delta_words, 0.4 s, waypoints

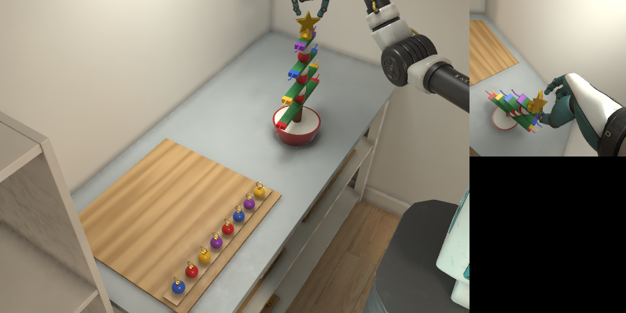R 199 633 1199, 1 100 3, -95 0 30, 27, tips 15 18 124, 21 75 125, 6 45 63, -10 43 56, -22 42 51. Base. Camera 1074, 0 70 71, 100 0 0

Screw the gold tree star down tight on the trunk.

R left 2 down 1 near 2 tipaway 18 ccw 48 tipleft 4 open 1t500500500i500500500m500499501r500499500l500500500 B500500500
